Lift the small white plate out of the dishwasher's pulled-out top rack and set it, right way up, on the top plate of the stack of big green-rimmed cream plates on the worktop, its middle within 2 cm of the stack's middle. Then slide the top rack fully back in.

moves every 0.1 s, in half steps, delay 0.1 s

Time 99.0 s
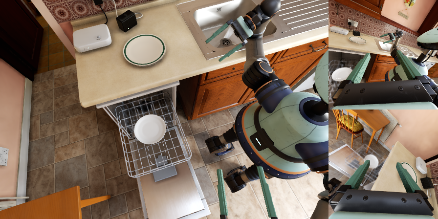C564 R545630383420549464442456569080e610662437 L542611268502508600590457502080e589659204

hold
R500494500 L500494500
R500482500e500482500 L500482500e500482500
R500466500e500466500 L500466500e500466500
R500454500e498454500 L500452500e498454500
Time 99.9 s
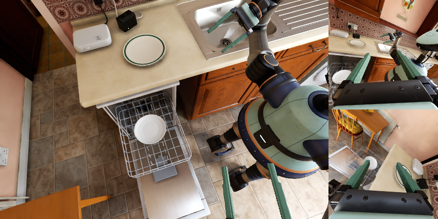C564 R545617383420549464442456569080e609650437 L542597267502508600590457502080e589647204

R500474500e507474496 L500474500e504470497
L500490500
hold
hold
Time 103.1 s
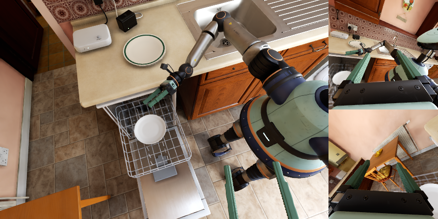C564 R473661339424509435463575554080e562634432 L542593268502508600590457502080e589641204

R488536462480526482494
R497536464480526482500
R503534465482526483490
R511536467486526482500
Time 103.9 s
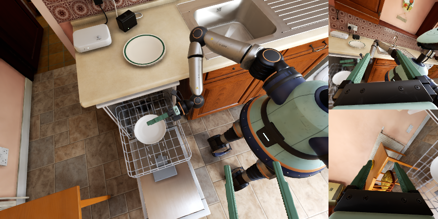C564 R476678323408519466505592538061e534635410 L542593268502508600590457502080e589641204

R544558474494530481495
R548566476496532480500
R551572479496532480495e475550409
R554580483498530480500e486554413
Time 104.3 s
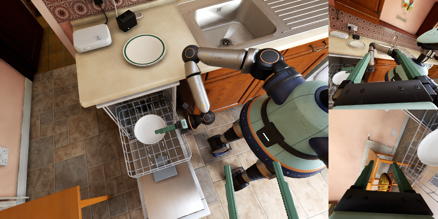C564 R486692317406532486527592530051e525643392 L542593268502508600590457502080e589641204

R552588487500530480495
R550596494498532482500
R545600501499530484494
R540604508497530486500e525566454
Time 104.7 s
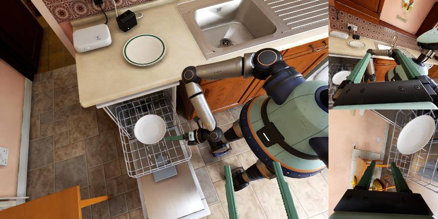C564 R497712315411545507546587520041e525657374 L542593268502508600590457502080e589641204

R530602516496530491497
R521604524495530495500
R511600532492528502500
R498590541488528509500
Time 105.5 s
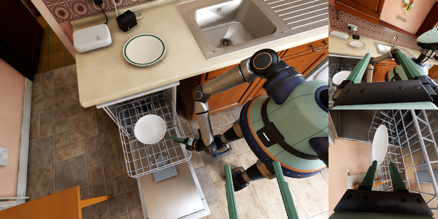C564 R501750328419546536545589488036e539682364 L542593268502508600590457502080e589641204

R488518521492510510500
R494510511
hold
R500500500500500500500
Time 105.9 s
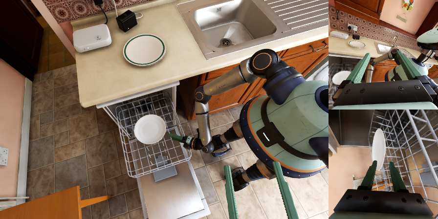C564 R499753331418543538539590482036e541684364 L542593268502508600590457502080e589641204

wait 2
R485508507500500500497
R468518515500500498500
R461522518
R459522519500500500496
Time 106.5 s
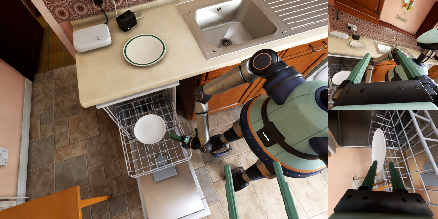C564 R496755333418543539539590482033e541684365 L542593268502508600590457502080e589641204

R463520516
R468516513
R472514512
R476512511
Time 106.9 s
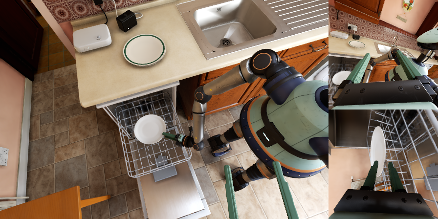C564 R487760337418543539539590482029e541684365 L542593268502508600590457502080e589641204

R487508507
hold
R500500500
R500500500500500500471
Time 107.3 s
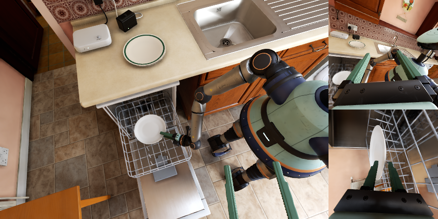C564 R484761338418543539539590482029e541684364 L542593268502508600590457502080e589641204

hold
hold
hold
hold
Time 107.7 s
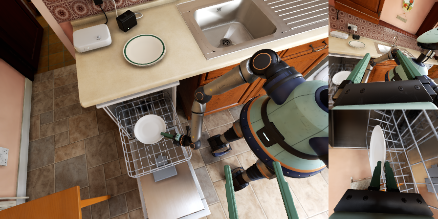C564 R484762338418543539539590482007e541684364 L542593268502508600590457502080e589641204

hold
R498492500
R498482500
R500468498
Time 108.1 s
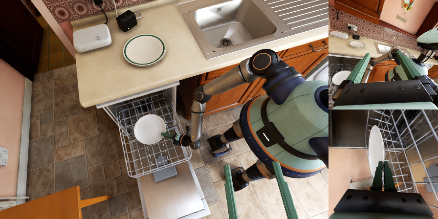C564 R484762338419545538540589481004e541684365 L542593268502508600590457502080e589641204

R501456494
R503452487e483480506
R504458489
R502470489
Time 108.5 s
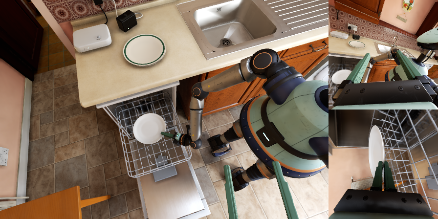C564 R485753336419545538540589481004e538680368 L542593268502508600590457502080e589641204

R501484496
hold
hold
hold
R500472492503500505500
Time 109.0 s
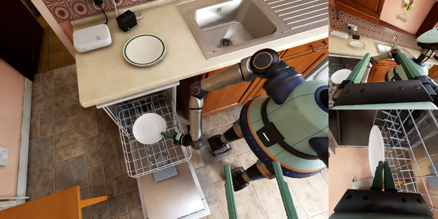C564 R485750335419545538540589481004e536679368 L542593268502508600590457502080e589641204

R500446482504500507500
R500436480
R500436482
R497420478503500505500e478466501
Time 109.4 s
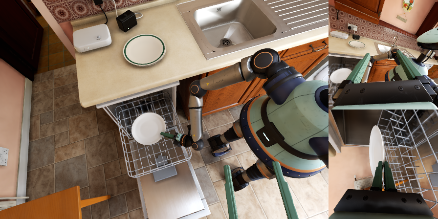C564 R485742332418543539539590482005e534676369 L542593267502508600590457502080e589641204

R497404476504498507500e473460499
R495394477504498509500e474456503
R494390481502498508500e477456507
R493390487501496506500e478452511
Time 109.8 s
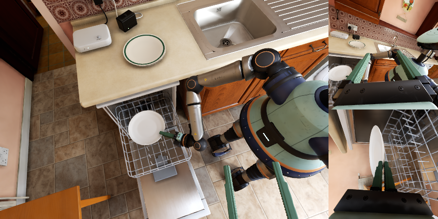C564 R485722327417541538538591483005e529668370 L542593267502508600590457502080e589641204

R492392491504496507500e478452513
R489390498504496507500e475436509
R491392504e471404506
R491392516503498505500e475390516
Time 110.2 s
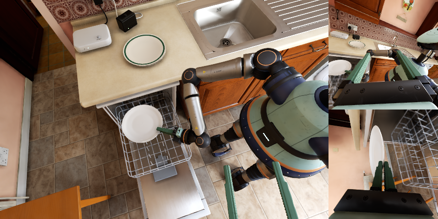C564 R483699326415540536537592485005e524656372 L542593267502508600590457502080e589641204

R492396528503498505500e488404529
R491404547e500422549
R495414564501502504500
R499430582501504504500
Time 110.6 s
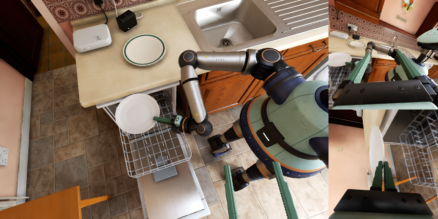C564 R481677332415539534537592486005e521635380 L542593268502507600590457501080e589641204

R499446592501506504500
R500460598500508502500
R503470604500510502500
R504478605500510502500
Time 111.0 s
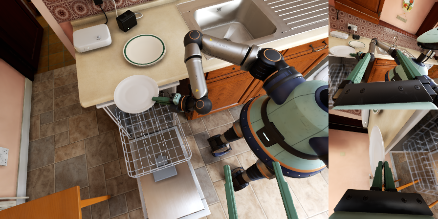C564 R481665352416541537537591484005e528629400 L542593268502507600590457501080e589641203

R502482606500510502500
R502486608500510502500
R504490607502510502500
R502492608502510502500
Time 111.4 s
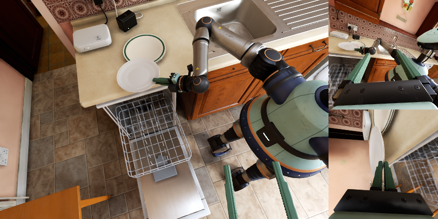C564 R481662375420543542538590480005e543629420 L542593268502507600590457501080e589641204

R502494608500510502500
R502496606500510502500
R501498604500512502500
R500500596502512502500e568516524
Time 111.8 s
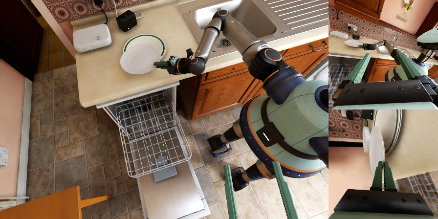C564 R482662399423544546538590477005e563633433 L542593268502508600590457502080e589641204

R497504584502510502500e555520517
R496506570500508502500
R497508556500506502500
R497508535503504504500
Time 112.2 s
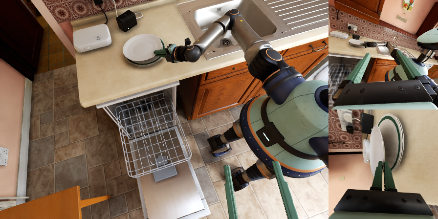C564 R481663418428546551537589473005e576636437 L542593268502508600590457502080e589641204

R498508521503504504500
R500506508
R500500502
hold
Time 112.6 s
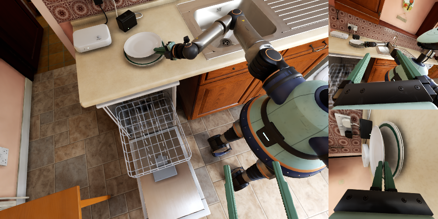C564 R481666424429547553537589472005e578636438 L542593268502508600590457502080e589641204

R500494500505500503500
hold
hold
R500500498
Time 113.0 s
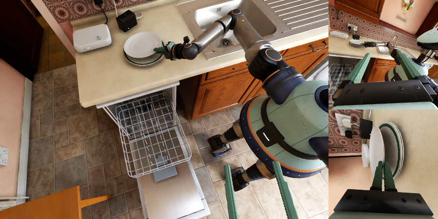C564 R481666424429546553537589473005e578636438 L542593268502508600590457502080e589641204

R500504500
R500506500
R500504502
R500504500
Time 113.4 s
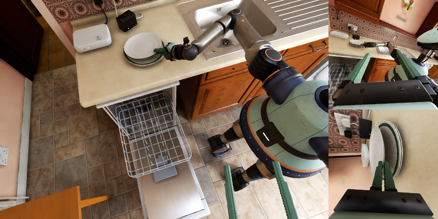C564 R480667424429546553537589473005e578636438 L542593268502508600590457502080e589641204

R500506500
R500506500
R500504502
R500502500
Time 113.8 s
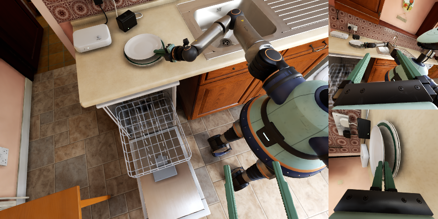C564 R480669424429546553537589473005e578636438 L542593268502508600590457502080e589641204

R500502500
R500500500
R502502500
R502502500
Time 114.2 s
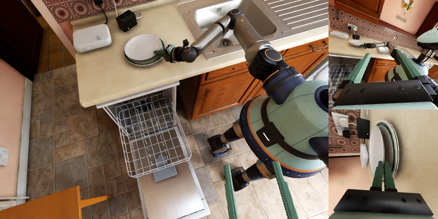C564 R480671425429546554537589473005e578636438 L542593268502508600590457502080e589641204

R502502500
R500502500
R500502500
R502502500
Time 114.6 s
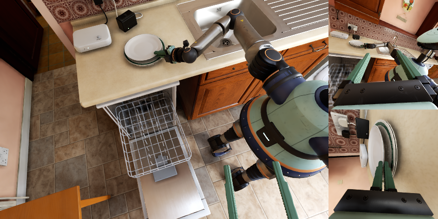C564 R480672425429546554537589473004e578636438 L542593268502508600590457502080e589641204

R502504500
R502498500
hold
hold
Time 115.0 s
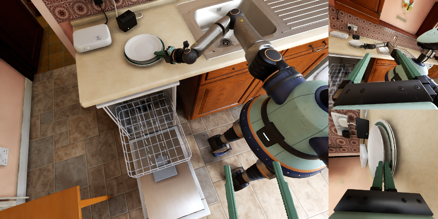C564 R480673425429545554536589473004e578636438 L542593268502508600590457502080e589641204

hold
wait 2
R500496500500500502510
R496494501492500491505
R495492503486500482505
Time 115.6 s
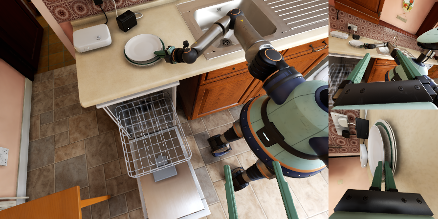C564 R480672425429546553537589472011e578636438 L542593268502508600590457502080e589641204

R498496500483500479500
R502494500483500477503
R509494494485500479500
R516492487488500484503
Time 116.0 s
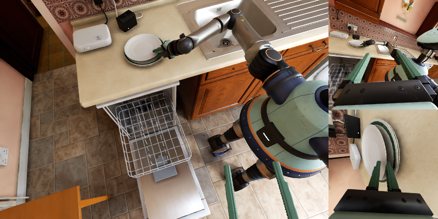C564 R480671425439564546551577462015e576636438 L542593268502508600590457502080e589641204

R526492480494500491500
R532490475
R523494483
hold
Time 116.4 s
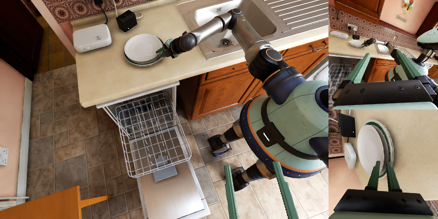C564 R486669420442569543556572459018e576636438 L542593267502508600590457502080e589641204

hold
hold
R508496478497498495500
R516492452494496489500
R521492432491494486500
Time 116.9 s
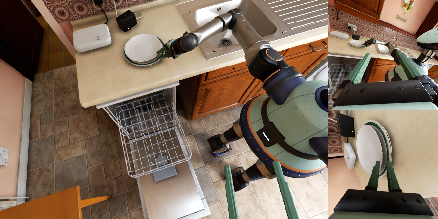C564 R487669418443571542557571458018e576635437 L542593268502508600590457502080e589641204

R520496420490492482500
R517504405490490480500
R515514395488492480497
R510524392488492482500
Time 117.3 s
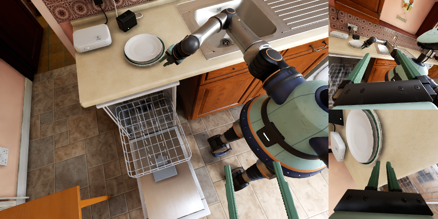C564 R491668401451580534568560457018e566633434 L542593268502508600590457502080e589641204

R504534393490494484500
R501542398491494488500e429480452 Le500500500
R499546398492494489497e431480445
R497550400494496491500
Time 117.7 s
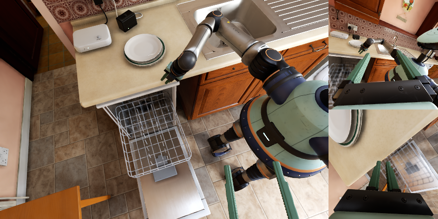C564 R492675377459588525577548457015e550628425 L542593268502508600590457502080e589641204

R496556403494496491500
R497558407494496493500
R497560409495496495497
R498564411497498496500
